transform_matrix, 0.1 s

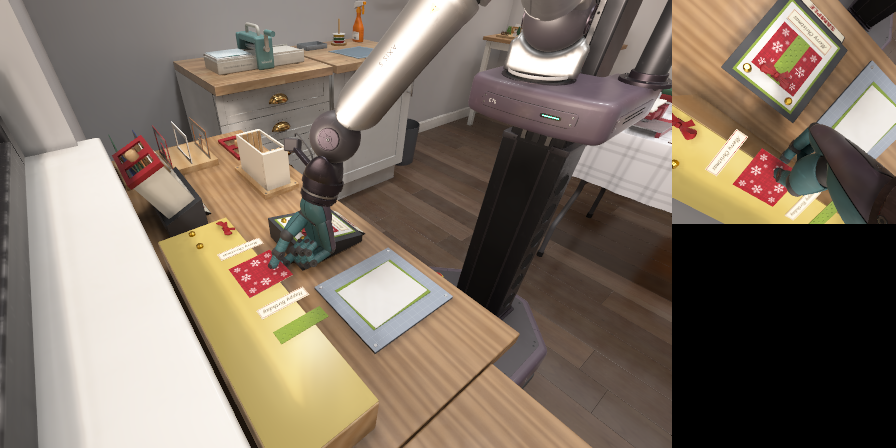R 667 -64 74, 84 -1 -54, -54 1 -84, 0, tips 15 39 124, 17 52 125, 6 44 65, -9 41 58, -21 40 53. Base. Camera 855 337 486, -49 -63 -60, -79 62 0
matrix: -0.018 -0.545 0.839 0.667 -1.000 0.010 -0.015 -0.064 0.000 -0.839 -0.545 0.074; gripper: 0.000; thumb: 0.015 0.039 0.124; index: 0.017 0.052 0.125; middle: 0.006 0.044 0.065; ring: -0.009 0.041 0.058; little: -0.021 0.040 0.053
base: 0.000 0.000 0.000

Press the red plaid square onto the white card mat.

matrix: -0.018 -0.553 0.833 0.668 -1.000 0.008 -0.016 -0.065 0.003 -0.833 -0.553 0.086; thumb: 0.016 0.050 0.120; index: 0.018 0.042 0.121; middle: 0.006 0.044 0.063; ring: -0.010 0.041 0.057; little: -0.021 0.040 0.051
